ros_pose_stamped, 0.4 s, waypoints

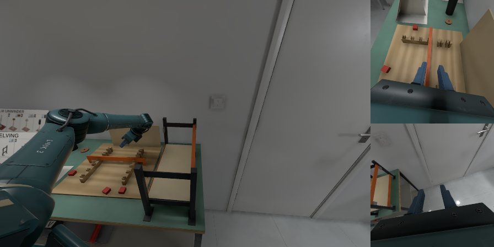R 406 -326 449, 75 14 -65, 21 -98 2, 40. L 502 575 158, -21 67 -71, 97 23 -7, 28. Base. Head 23 27. Camera 114 36 573, 82 35 -45, 39 -92 0
right_pose: {position: {x: 0.4059, y: -0.3265, z: 0.4489}, orientation: {x: -0.902, y: -0.100, z: -0.418, w: 0.034}}
right_gripper: {position: 0.0398}
left_pose: {position: {x: 0.5024, y: 0.5753, z: 0.1575}, orientation: {x: -0.585, y: -0.716, z: -0.211, w: 0.318}}
left_gripper: {position: 0.0280}
base: {forward: 0.0000, left: 0.0000, turn_left: 0.000}
head: {pan: 0.402, tilt: 0.470}

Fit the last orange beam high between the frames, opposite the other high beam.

left_pose: {position: {x: 0.4597, y: 0.6690, z: 0.0550}, orientation: {x: -0.544, y: -0.744, z: -0.193, w: 0.336}}
base: {forward: 0.0000, left: 0.0001, turn_left: 0.000}
